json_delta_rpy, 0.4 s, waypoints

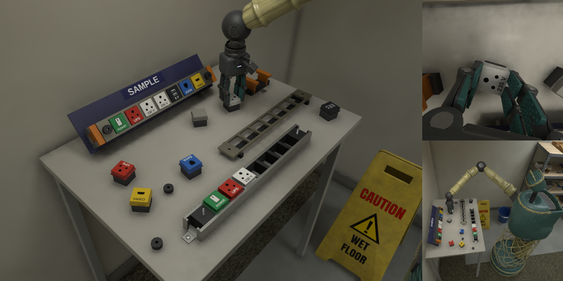R 797 -405 902, -1 1 -100, 40 91 1, 42. Base. Camera 278 399 1523, 45 -61 -65, -79 -61 2

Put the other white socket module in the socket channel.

{"arm": {"position": {"x": -9.2, "y": 9.1, "z": 61.2}, "rotation": {"roll": -0.2, "pitch": 0.3, "yaw": 4.8}, "grip": 0.33}, "base": {"forward": 0.2, "left": 0.0, "turn_left": 0.0}}
